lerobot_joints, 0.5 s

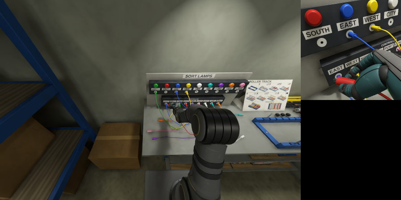R joints 0 19 -4 125 -11 -26 75, 576 12 189, 58 56 -59, 70 -72 1, 4, tips 13 27 104, 13 50 106, 6 38 52. Torso joints 580. Base. Head 0 42. Camera 24 159 740, 75 0 -66, 0 -100 0
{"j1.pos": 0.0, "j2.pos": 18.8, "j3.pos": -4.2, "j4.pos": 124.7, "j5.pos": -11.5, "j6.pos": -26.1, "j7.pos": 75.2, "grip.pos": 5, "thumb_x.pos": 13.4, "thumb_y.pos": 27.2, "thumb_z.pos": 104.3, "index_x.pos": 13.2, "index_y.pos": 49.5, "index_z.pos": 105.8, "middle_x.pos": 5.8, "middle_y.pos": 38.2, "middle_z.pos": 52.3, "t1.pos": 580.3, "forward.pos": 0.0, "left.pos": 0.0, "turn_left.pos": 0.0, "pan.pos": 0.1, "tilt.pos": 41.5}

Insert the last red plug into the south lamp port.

{"j1.pos": -44.6, "j2.pos": 29.3, "j3.pos": -39.7, "j4.pos": 108.7, "j5.pos": 80.8, "j6.pos": -18.6, "j7.pos": 19.1, "grip.pos": 0, "thumb_x.pos": 15.6, "thumb_y.pos": 45.5, "thumb_z.pos": 98.3, "index_x.pos": 16.6, "index_y.pos": 30.5, "index_z.pos": 97.9, "middle_x.pos": 5.8, "middle_y.pos": 37.7, "middle_z.pos": 52.6, "t1.pos": 580.4, "forward.pos": 0.0, "left.pos": -0.1, "turn_left.pos": 0.0, "pan.pos": 0.1, "tilt.pos": 41.5}
